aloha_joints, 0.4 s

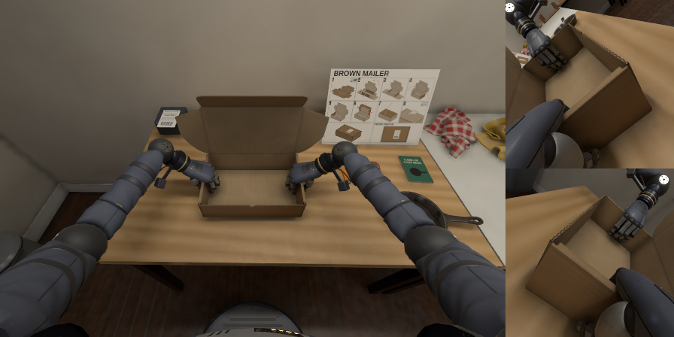R joints 37 26 -38 65 81 -74 -79, 544 -156 799, 0 7 -100, -1 100 7, 4, tips 15 32 124, 20 51 126, 4 52 125, -12 52 122, -28 52 110. L joints 37 24 -35 63 76 -78 -82, 550 166 798, 2 -2 -100, 5 100 -2, 5, tips 13 -38 123, 21 -58 125, 4 -58 124, -11 -58 121, -28 -56 109. Torso joints 760. Base. Head 0 52. Camera 126 0 1465, 62 0 -79, 0 -100 0
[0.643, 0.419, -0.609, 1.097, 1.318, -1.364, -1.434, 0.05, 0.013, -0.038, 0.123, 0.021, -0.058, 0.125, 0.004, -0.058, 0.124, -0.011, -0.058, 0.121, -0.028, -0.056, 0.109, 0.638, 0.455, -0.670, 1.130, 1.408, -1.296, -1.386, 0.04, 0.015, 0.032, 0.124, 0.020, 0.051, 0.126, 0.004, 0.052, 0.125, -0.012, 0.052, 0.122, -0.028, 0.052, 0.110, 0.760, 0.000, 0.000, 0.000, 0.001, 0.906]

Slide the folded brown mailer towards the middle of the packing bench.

[0.638, 0.423, -0.603, 1.095, 1.323, -1.363, -1.439, 0.00, 0.013, -0.048, 0.120, 0.020, -0.048, 0.121, 0.004, -0.055, 0.123, -0.012, -0.057, 0.121, -0.028, -0.056, 0.109, 0.636, 0.459, -0.667, 1.126, 1.409, -1.295, -1.384, 0.00, 0.016, 0.049, 0.118, 0.019, 0.039, 0.121, 0.005, 0.046, 0.122, -0.012, 0.050, 0.121, -0.027, 0.050, 0.109, 0.760, 0.031, 0.000, 0.000, -0.002, 0.906]
